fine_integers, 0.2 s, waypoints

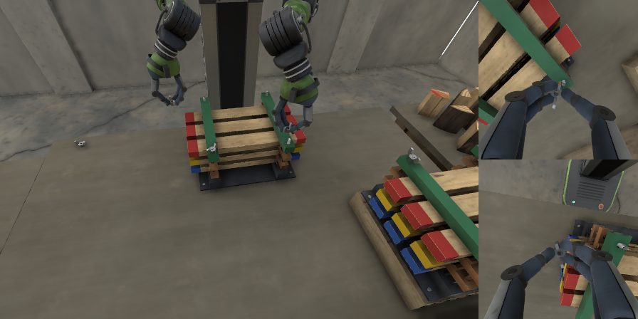R 299 -260 182, -1 0 -100, -24 97 0, 8, tips 0 -13 146, 12 11 146, -12 13 146. L 515 58 210, 0 -2 -100, 71 71 -2, 7, tips 0 13 145, 12 -11 147, -12 -12 146. Base. Camera 969 -178 629, -64 14 -75, 19 98 3
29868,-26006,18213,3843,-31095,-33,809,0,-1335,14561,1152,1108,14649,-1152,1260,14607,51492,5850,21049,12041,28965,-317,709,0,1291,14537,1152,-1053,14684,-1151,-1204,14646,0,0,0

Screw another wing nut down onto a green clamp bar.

29857,-26012,18220,3842,-31088,-41,0,0,-733,14368,1152,611,14452,-1152,686,14409,51652,5967,20896,12028,28958,-316,0,0,321,14171,1152,-220,14404,-1152,-327,14279,-24,10,1
